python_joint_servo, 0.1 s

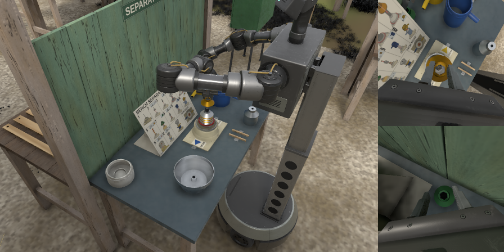R joints 69 15 -103 56 -28 -6 -93, 702 -86 86, 43 38 -82, 66 -75 0, 56. L joints 94 30 -105 134 -56 -19 -63, 403 84 268, 14 -40 -90, -94 -33 0, 31. Torso joints 838. Base. Camera -134 1179 1194, 37 -62 -69, -86 -52 0
right.servo_j([1.211, 0.255, -1.806, 0.981, -0.493, -0.106, -1.618])
right.gripper.move(0.056)
left.servo_j([1.635, 0.522, -1.829, 2.332, -0.973, -0.332, -1.103])
left.gripper.move(0.031)
torso.move(0.838)
base.move(0.000, 0.000, 0.000)

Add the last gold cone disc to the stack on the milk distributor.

right.servo_j([1.204, 0.249, -1.808, 0.963, -0.485, -0.098, -1.625])
left.servo_j([1.628, 0.526, -1.830, 2.326, -0.968, -0.327, -1.131])
left.gripper.move(0.000)
